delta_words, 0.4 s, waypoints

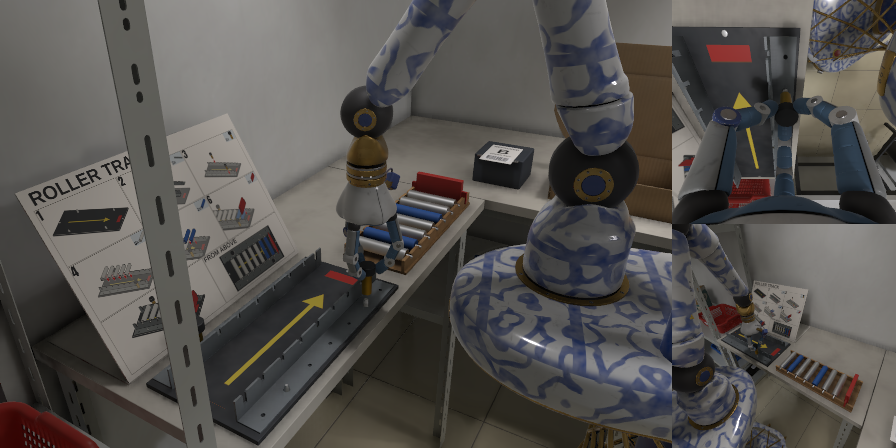R 40 474 764, 0 100 0, 49 0 -87, 22, tips 0 -16 146, 18 10 146, -17 10 146. Base. Camera 562, -1 46 89, 100 2 0

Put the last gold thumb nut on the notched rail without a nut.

R down 9 away 1 tipnear 2 tipleft 1 close 15t500510495i482493491m518492490 B500500500
